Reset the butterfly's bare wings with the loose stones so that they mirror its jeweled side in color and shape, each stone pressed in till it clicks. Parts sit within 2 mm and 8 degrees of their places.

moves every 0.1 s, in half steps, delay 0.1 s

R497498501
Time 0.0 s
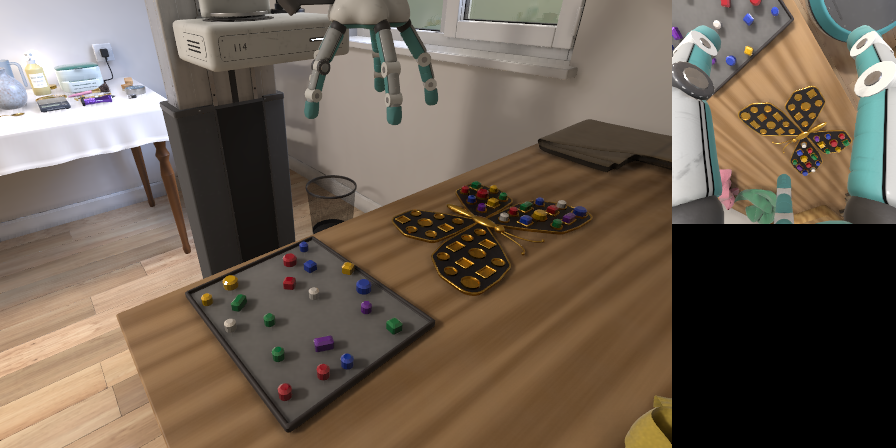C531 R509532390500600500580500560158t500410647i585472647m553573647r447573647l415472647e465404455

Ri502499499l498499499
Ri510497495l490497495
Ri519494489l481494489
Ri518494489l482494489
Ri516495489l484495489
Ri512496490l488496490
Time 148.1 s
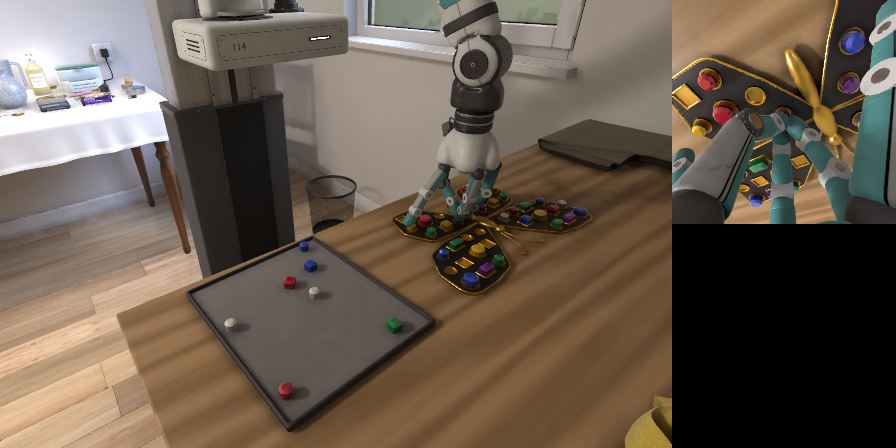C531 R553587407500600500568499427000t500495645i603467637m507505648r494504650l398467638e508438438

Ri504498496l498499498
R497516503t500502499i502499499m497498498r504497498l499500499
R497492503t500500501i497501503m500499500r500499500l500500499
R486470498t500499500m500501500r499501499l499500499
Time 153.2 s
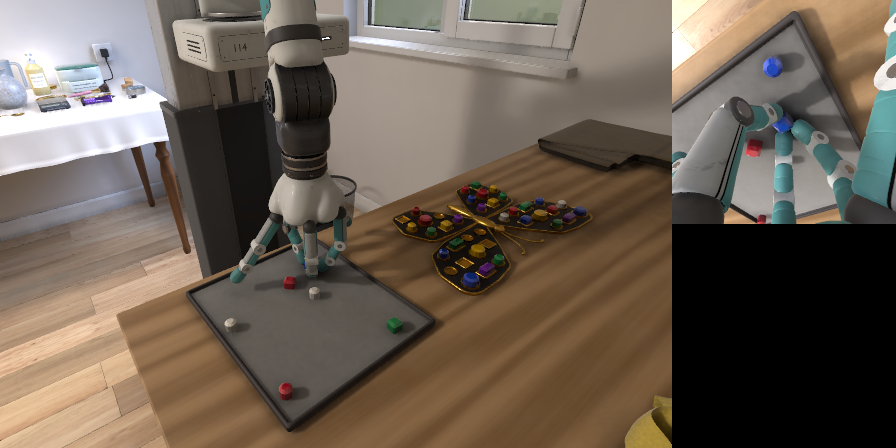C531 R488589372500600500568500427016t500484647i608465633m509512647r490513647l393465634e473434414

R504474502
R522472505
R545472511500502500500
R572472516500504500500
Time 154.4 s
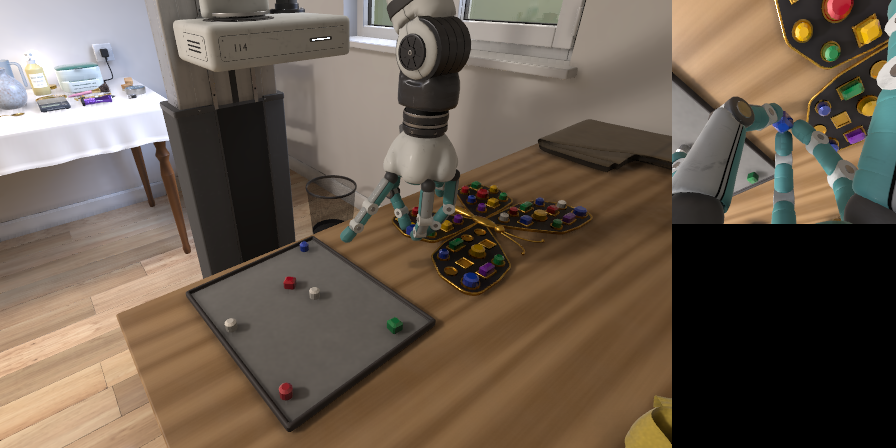C531 R531579381499600500564501423016t500484647i608465633m509512647r490513647l393465634e493433427

R596506521499502497500
R588514519499504497500
R576518516
R555520514501502498500i499500501r500498499l497499498
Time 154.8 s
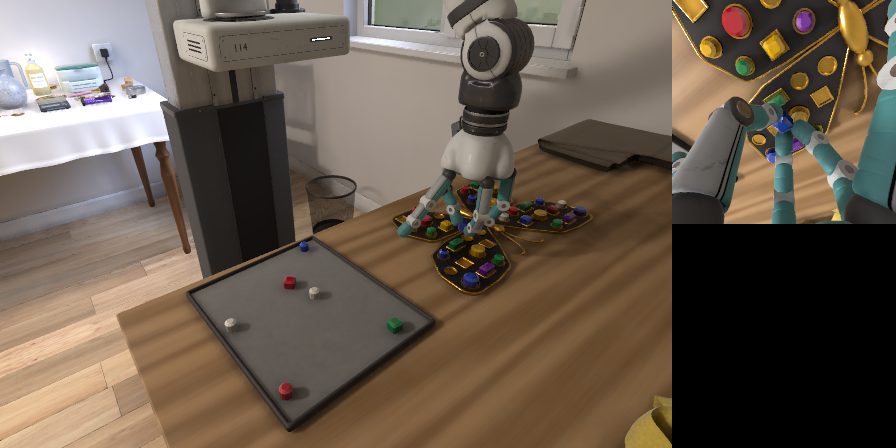C531 R552581386500600500562500422016t500484647i608465633m509512647r490513647l393465634e503440430

R535518509501502498500
R518510504
hold
Rm499498499l501500500
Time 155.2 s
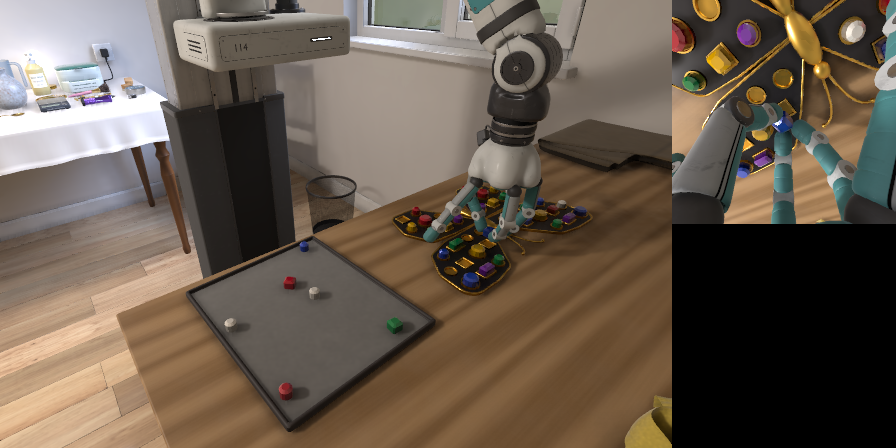C531 R561585388500600500561500421016t500484647i607465634m509512647r490513647l391465633e508446431

hold
Rl502500501
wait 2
R496498500
hold
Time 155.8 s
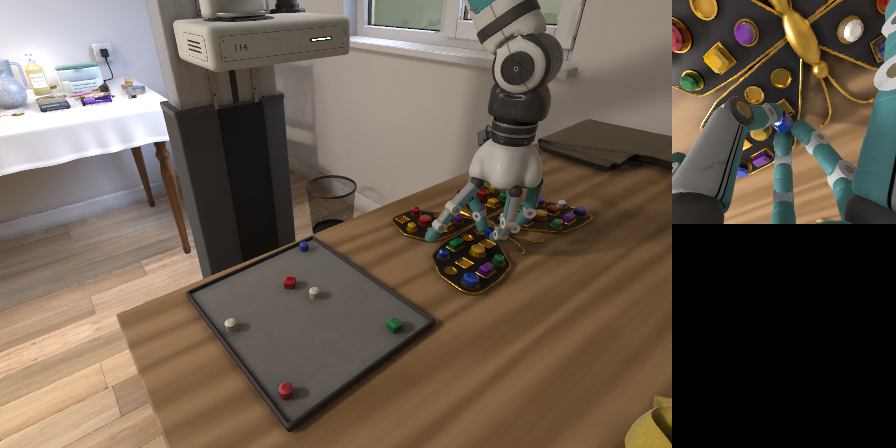C531 R562585388500600500561500421016t500484647i607465634m509512647r490513647l393465633e508446431

hold
hold
R498506499
R498514499
R497516501
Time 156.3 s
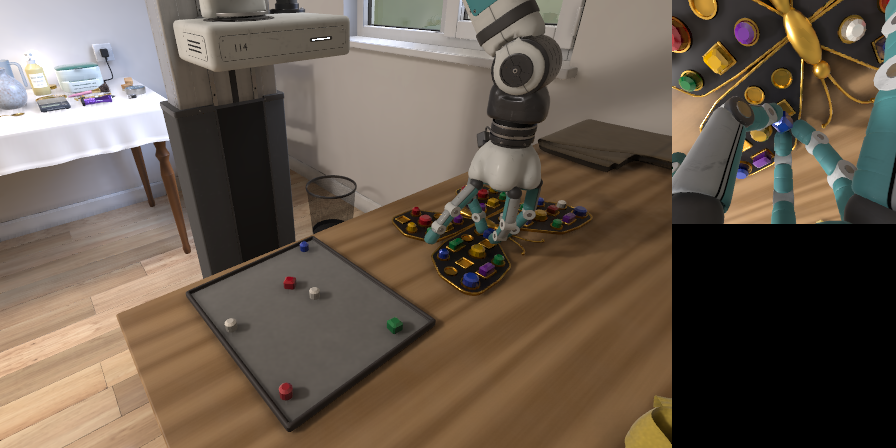C531 R561586388500600500561500421016t500484647i607465634m509512647r490513647l393465633e509446431

R497512501
R497506501
R497504501
hold
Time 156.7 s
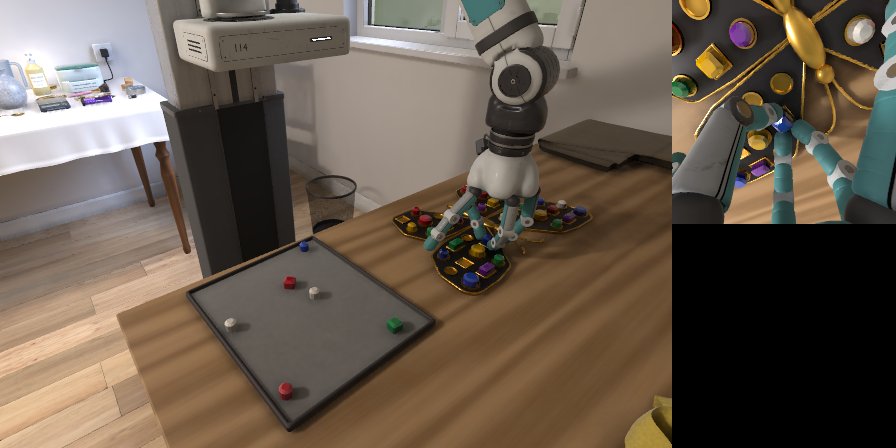C531 R561589388500600500561500421016t500484647i607465634m509512647r490512647l393465633e509449430

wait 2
Rt500501500m500499500r501500500
Rt500501500m500499500r501500500
Rt500499500m500501500r500501500
Rm500501500r499501500
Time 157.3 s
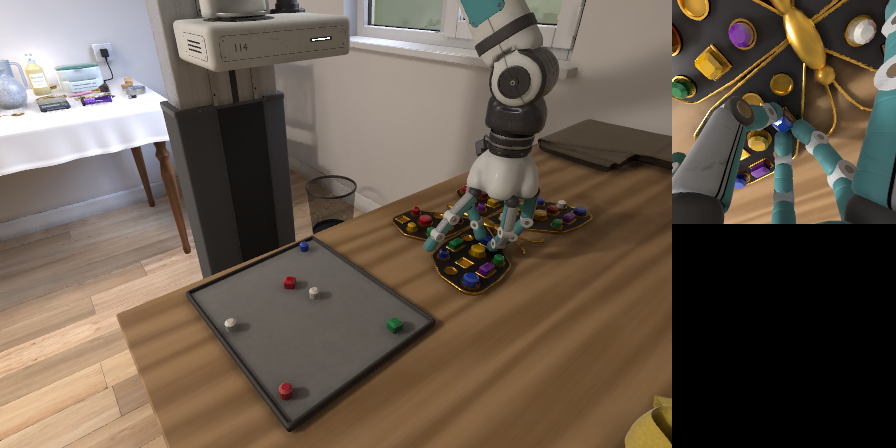C531 R561589388500600500561500421016t500484647i607465634m510513648r490513647l393465633e509449430

Rt500498500m501501500
Rm501502500r498501500
Rt500497500m502502500r498502500
Rt500498500i503499498m502503500r499502500l497499498
Ri504499497l496499497
Ri504499496m500501500l496499497
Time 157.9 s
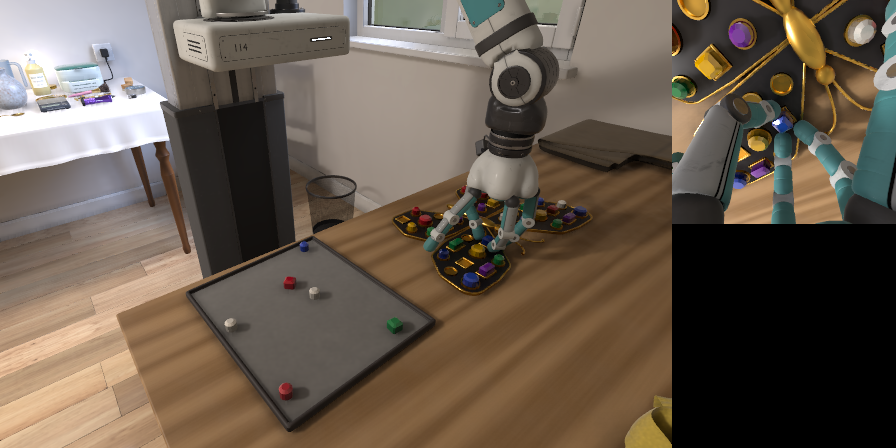C531 R561589388500600500561500421023t500480647i609465633m511515647r488515647l391464632e509449430

R498492499t500500499i503499497m500500499
R498480499l498500498
R495472502t500505500m497496500r503497500l499500499
R494476504m497496500r504496500
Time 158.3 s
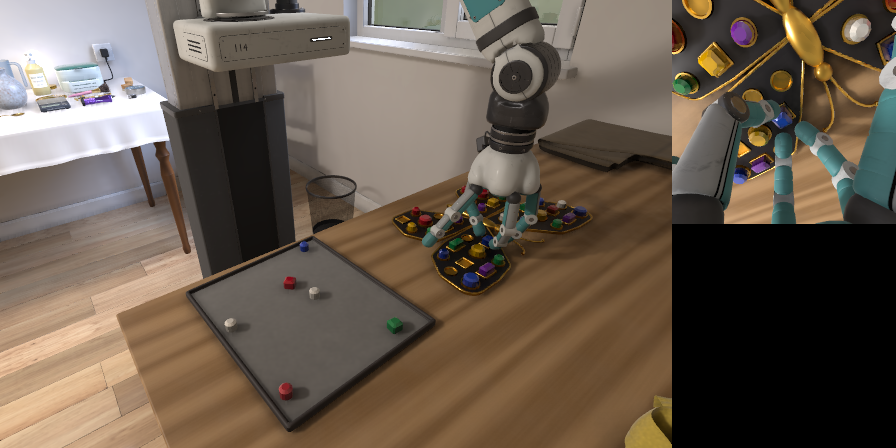C531 R561587388500600500561500421023t500480646i612464629m511516647r488516647l388464630e509448430

R494484504t500505500m497496500r504495500
Rt500506499m496495499r504495499
R497498501t500506500m497495500r504495500
R498502499m497495500r503495500
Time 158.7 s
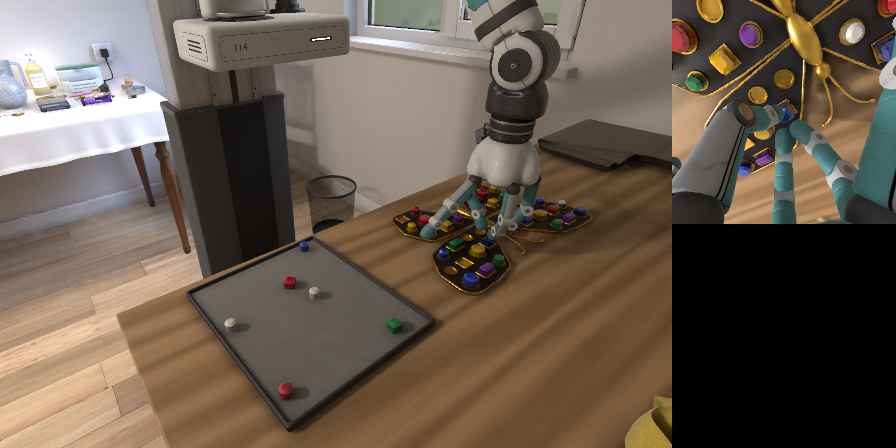C531 R561584388500600500561500421010t500487646i612464629m508511647r492511647l387463629e508445431

Rt500505500m497495499r503495499
R497500501t500505499m495494501r505494501
R497502501t500503499
R497506501t500508496i498500502m493493495r507493495l502501502
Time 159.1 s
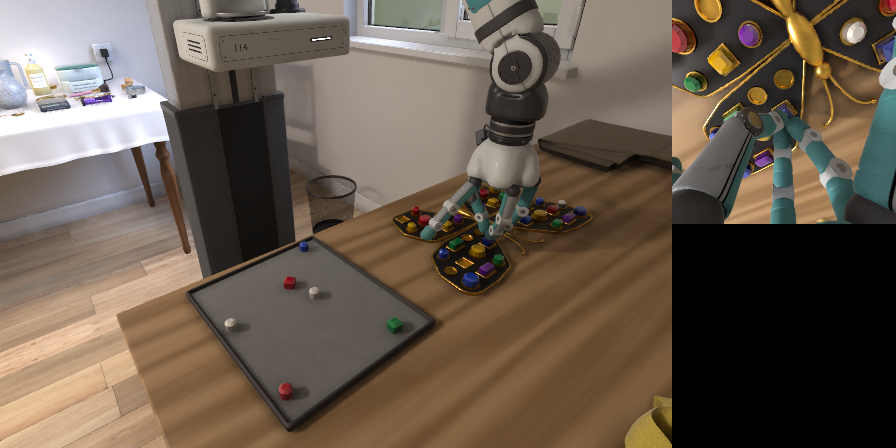C531 R561585388500600500561500421001t500493647i612464629m507507649r494506649l387463629e508445431

R498510499t500517489i496501504m487486486r513484487l506502505
R497516501t500519488i494502505m487486485r514484486
R497522503t500511493i494502505m491491491r510490492l506502505
R496526505t500504498i494502505m494495496r507494496l506502505
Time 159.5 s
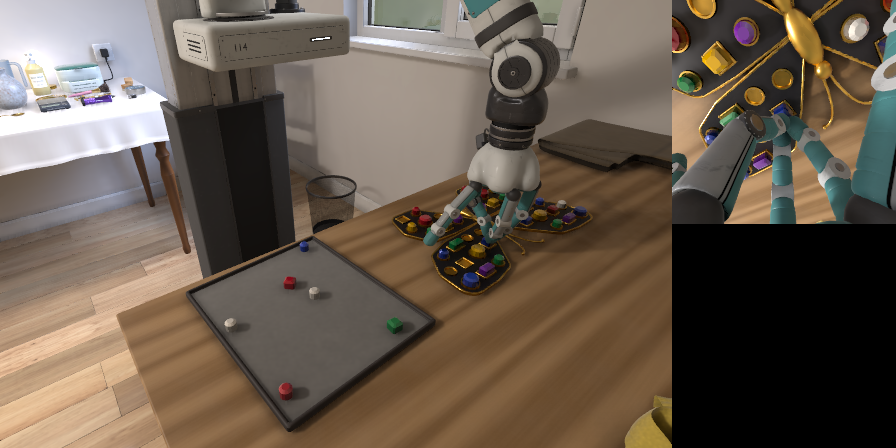C531 R561586387501600500561499421000t500497645i608465633m506505648r494505649l392465633e509447430

R493528506t500502499i494502505m494495496r506494496l506502505
Ri494502504l506502504
Ri499501501l501500501
Rt500501500i502499498l498499498
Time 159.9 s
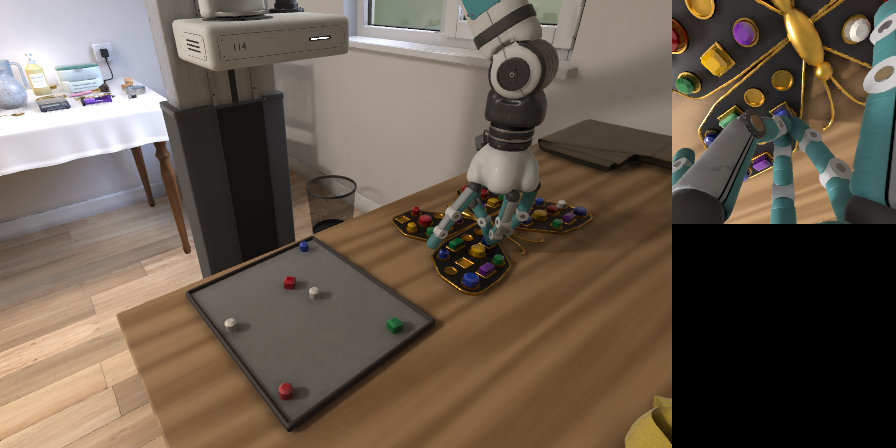C531 R561587388501600499561499421000t500498644i601467639m507507648r494506649l399467639e509448430

Ri504499497l496498497
R494514504t500499500i503499497m495495496r506495496l497499497
R494490504t500494501i505498496m498500497r502500497l495498496
R486468496t500488502i508498494m502506498r496508499l492498494
R473454482500496500500t500488502m504508499r496509498l493498494
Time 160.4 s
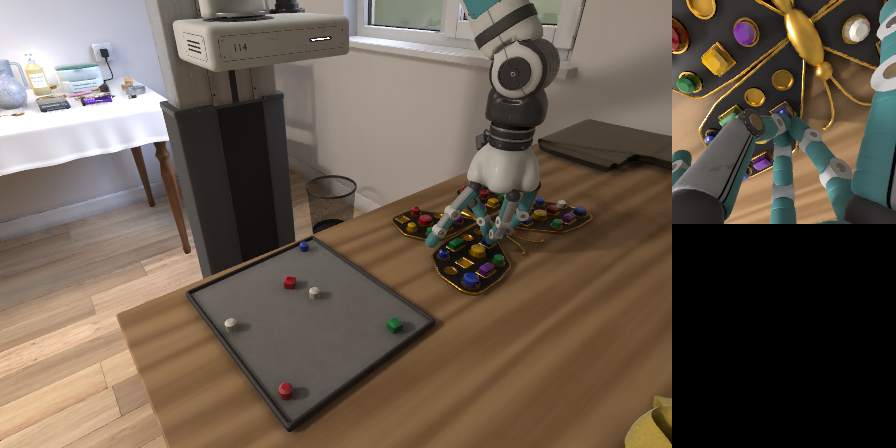C531 R561586388500600500561500421000t500495645i605466635m507507648r494506649l395466635e509447431

R452450461500492500500i505499496m503507500r496508499l495499496
R434456442500488500500t500495501r498504499l498499498
R423466431500488500500
R420482428500488500500
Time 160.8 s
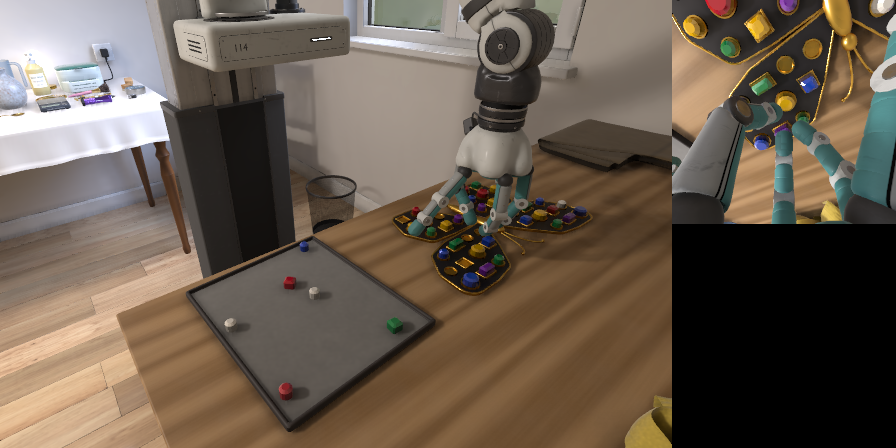C531 R552577380500600500565500424018t500483647i613464630m510514646r490514647l387463629e501440428

R419492425500488500500l499500499
R418496424499490502500
R418498424499490502500
R417500426500488500500
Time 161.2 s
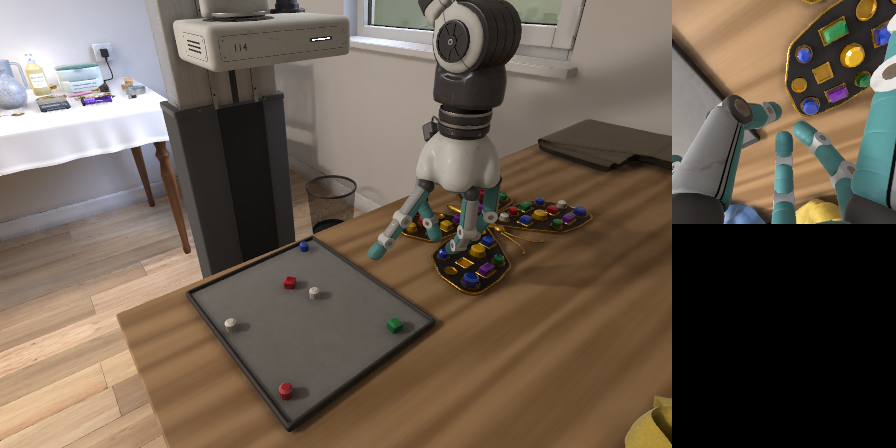C531 R535574364500600500572500430019t500483647i613464629m510514647r490514647l389464631e492439421

R417498426498488499500
R417498426498488499500
R418498424499488502500
R417500426499490502500
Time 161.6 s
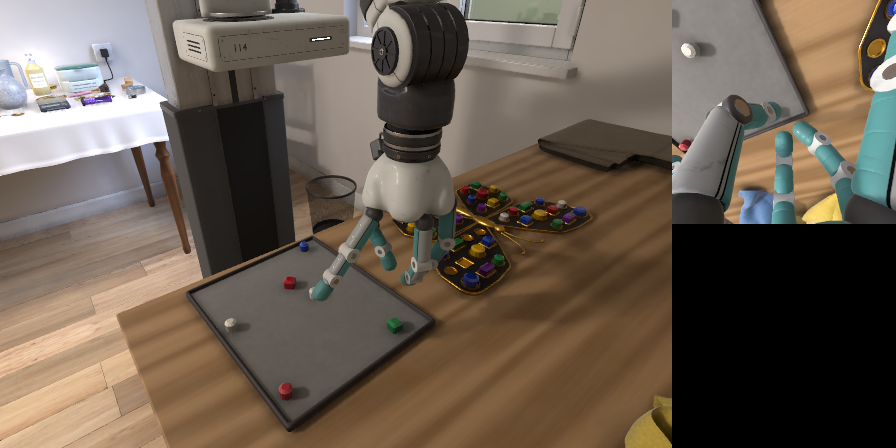C531 R517574347501600500578499437019t500483647i613464629m510514647r490514647l389464631e482441413

R419498425500490500500
R419498427500488500500
R422498428497488501500
R428500435497490501500
